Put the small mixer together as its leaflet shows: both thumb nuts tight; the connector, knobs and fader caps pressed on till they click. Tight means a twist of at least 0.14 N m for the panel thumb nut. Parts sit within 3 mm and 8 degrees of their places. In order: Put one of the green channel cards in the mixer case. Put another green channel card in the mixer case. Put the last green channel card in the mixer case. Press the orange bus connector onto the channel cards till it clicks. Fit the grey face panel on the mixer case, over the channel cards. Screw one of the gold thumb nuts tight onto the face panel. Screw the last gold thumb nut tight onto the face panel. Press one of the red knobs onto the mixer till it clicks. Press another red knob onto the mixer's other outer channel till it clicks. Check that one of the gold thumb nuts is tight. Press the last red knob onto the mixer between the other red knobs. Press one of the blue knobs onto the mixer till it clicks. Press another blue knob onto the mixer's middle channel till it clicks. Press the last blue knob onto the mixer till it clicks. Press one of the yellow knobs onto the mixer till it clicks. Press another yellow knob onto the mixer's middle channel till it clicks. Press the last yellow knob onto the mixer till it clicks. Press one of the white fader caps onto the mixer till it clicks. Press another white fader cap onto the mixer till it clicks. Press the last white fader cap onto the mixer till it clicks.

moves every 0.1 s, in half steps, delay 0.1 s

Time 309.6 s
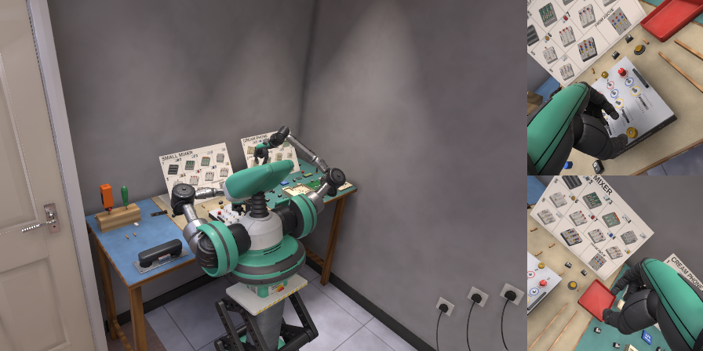C526 R511693667500600500424500565012t515528624i515567626m506544574r490541566l479539559e598689628 L494744620500600500561501421014t515474624i515432626m507456574r490460566l479461559e432690563

hold
L500502500500500500500
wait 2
L500502500
L500508500
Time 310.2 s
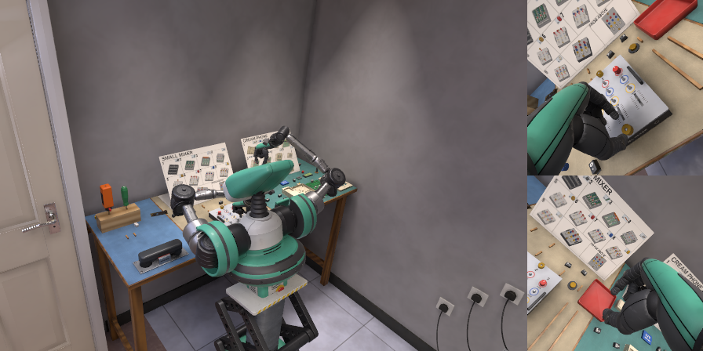C526 R511693667500600500424500565012t515528624i515567626m506544574r490541566l479539559e598689628 L495746619500600500559500420014t515474624i515432626m507456574r490460566l479461559e432691563

L497514499
L497520499
L499522498
L502524499
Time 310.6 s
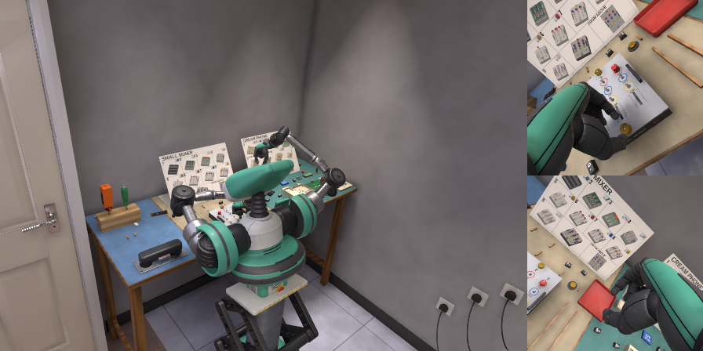C526 R511693667500600500424500565012t515528624i515567626m506544574r490541566l479539559e598689628 L494749619500600500560500420014t515474624i515432626m507456574r490460566l479461559e431692563

L500518500e499524503
L500512500e497528502
hold
L499502498
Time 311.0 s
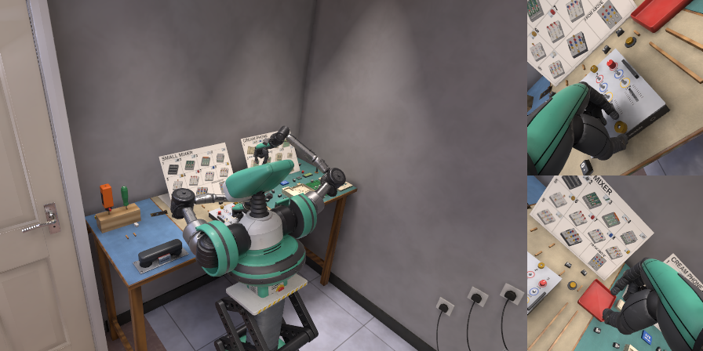C526 R511692667500600500424500565012t515528624i515567626m506544574r490541566l479539559e598689627 L494753620500600500560500420014t515474624i515432626m507456574r490460566l479461559e431696564

hold
Li500501499
hold
Lt501496501i501506500
Lt500496500i500504500
Lt500495500i500505500
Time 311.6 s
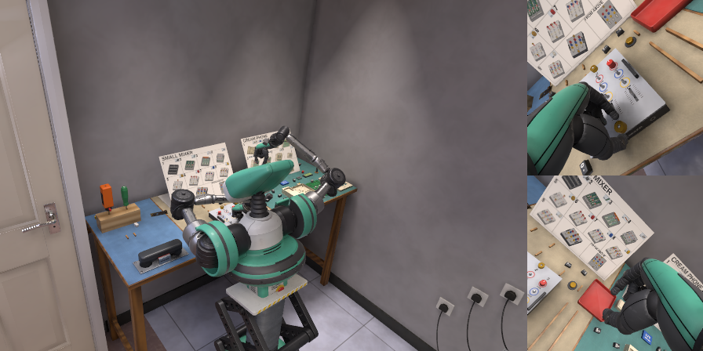C526 R511693667500600500424500565012t515528624i515567626m506544574r490541566l479539559e598689628 L494753619500600501560501420013t515473624i515433625m507456574r490460566l479461559e431697564

Lt500495500i500504500
Lt501497499i501505499
Lt501493498i502509498m500500499r500500498l500500499
Lm500500497r500500497l500500498
Lt501491498i501508498l500500498
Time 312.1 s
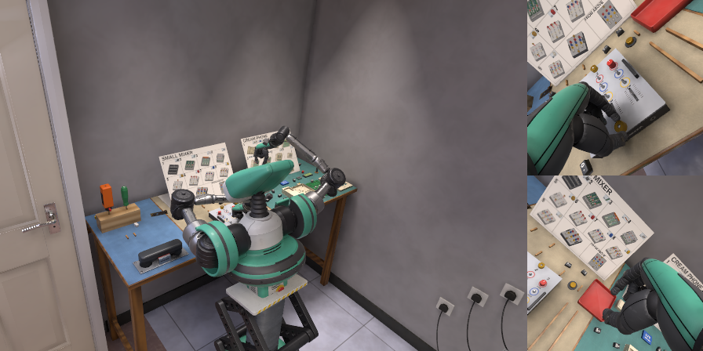C526 R511693667500600500424500565012t515528624i515567626m506544574r490541566l479539559e598689628 L494753619500600500560500420006t515469624i516438625m507456574r490460566l479461559e431697564

L500500500498504501500t501490497i501509497m500500497r500500497l500500498
L500500500498512501500t501489497i501510497m500500497l500499498
L500500500500522500500t501488497i502511497r500499498l500499498
L501500502500530500500t501487496i502512496m500500498r500499498l500499498
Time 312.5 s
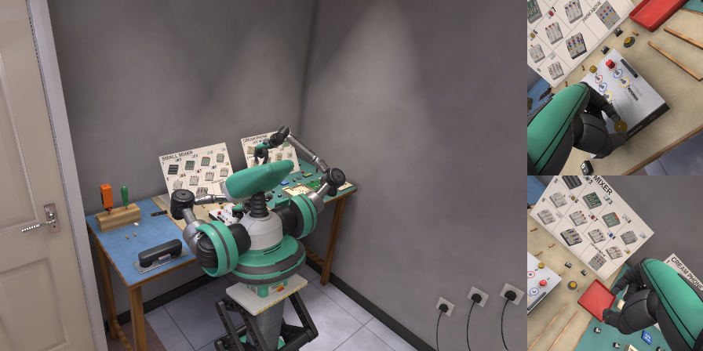C526 R511693667500600500424500565012t515528624i515567626m506544574r490541566l479539559e598689628 L494753619499600500557500418005t516468624i516439625m507456570r490460562l479460556e431697564

L501500502500532500500t500486496i502513496m500500498
L501500502499528498500t500484495i502514495m500500498r499499498l500500498
L501500502501520497500t500483495i503515495m500500498
Lt500482494i503516494r500499498
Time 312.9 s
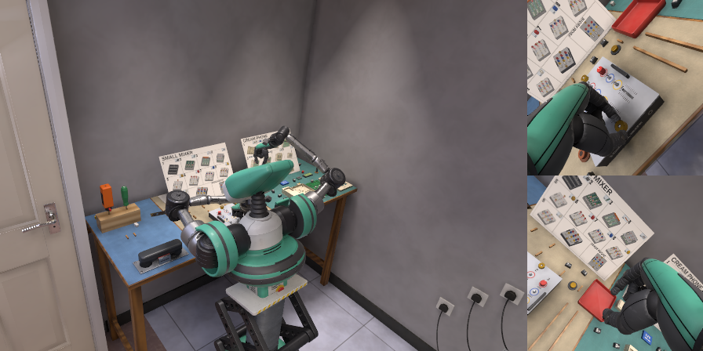C526 R511692667500600500424500565012t515528624i515567626m506544574r490541566l479539559e598689628 L494753619499600500539500408005t516468624i516440625m507456567r490459560l478459554e426697561

Lt500481494i503517494m500500498
L501500502500500500500t500481493i503518493l500499499
Lt500479492i503519492r500500499
L501500502500502500500i504520492m500500499
L501500502500512500500t501478492i504521492m500499498r499499498l501500499
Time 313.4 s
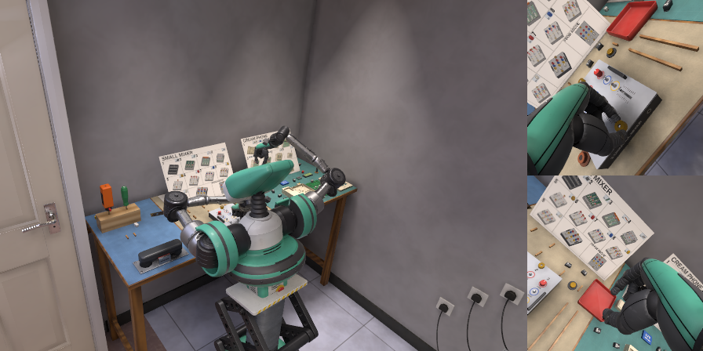C526 R511693667500600500424500565012t515528624i515567626m506544574r490541566l479539559e598689628 L494753619500600500535500406004t516467624i516440625m507456565r490458558l478459552e425697560

L501500502500524500500
L500500500500530500500
L500500500500530500500
L500500500500520500500
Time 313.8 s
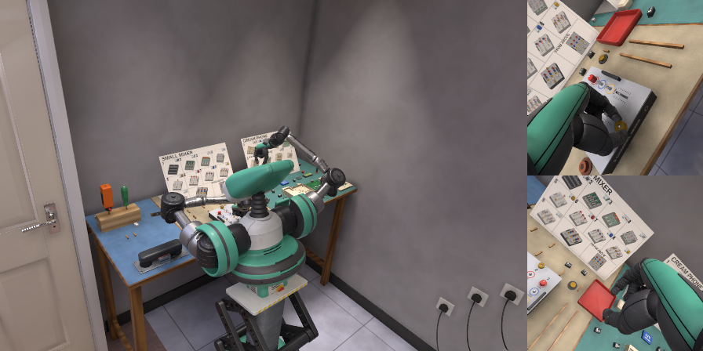C526 R511693667500600500424500565012t515528624i515567626m506544574r490541566l479539559e598689628 L494753619500600500520500402004t517467624i518440625m507455563r489457556l478459551e422698558

hold
hold
R507504507500506500500t500498500i499501499 Lt499483494i501515494
R517512515500516500500 Lt500494498i500505498
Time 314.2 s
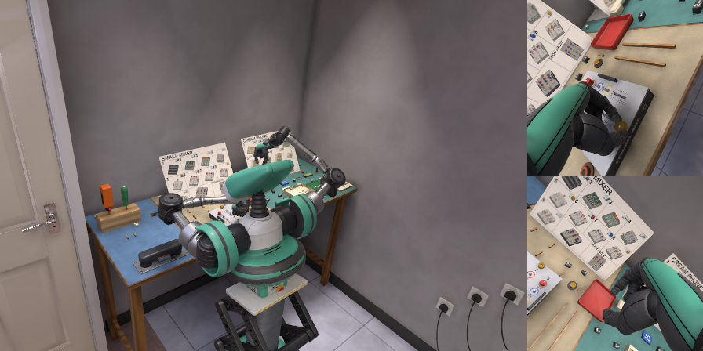C526 R511693667500600500424500565013t515528624i515567626m506544574r490541566l479539559e598689628 L494753619500600500514500401004t517467624i518440625m507455563r489457556l478459551e420698556

R533524533500530500500i500501500 Lt500501500i500499500
R548534548500544500500 L500498500t500501500i501499500
R566546565498560501500 L500488500t500502500i501499500e499488498
R578556576498572501500 L497476499t499502500i500498500e497480495
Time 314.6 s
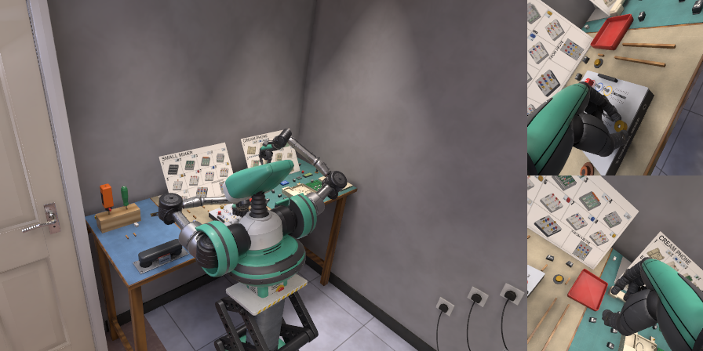C526 R518698675500600500442500581015t515526624i515568626m506544575r490541566l479539559e600692627 L494753619500600500514500401008t518469624i518438625m507455563r489457556l478459551e420698556

R584560582499578498500 L490452495t500504500i500496500
R585562583499580498500 L474434486500498500500t499503500i499496500m500501504r500501502l500501502
R585562583500580500500 L443430470500494500500t498502500i498497500m500501506r500500504l500502505
R585564583500580500500 L415434457500492500500m499500506r500501504l500501504
